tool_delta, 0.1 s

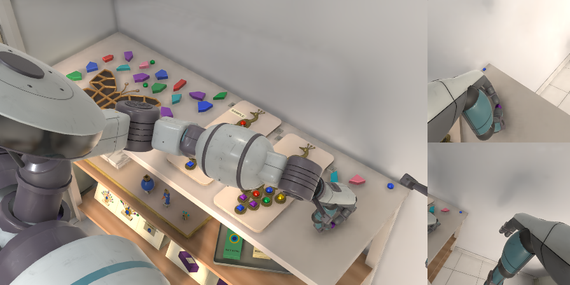R 451 820 581, 0 100 0, 77 0 64, 119, tips 21 -14 152, 30 130 154, 6 130 155. L 293 1076 814, 0 100 0, -86 0 -51, 2, tips 24 -40 133, 27 -73 135, 9 -53 89. Base. Camera 1083, -1 69 72, 100 1 0

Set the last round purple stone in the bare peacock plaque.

R500500500 L497500482500500500498t501494498i501506498m500500496 B500500500
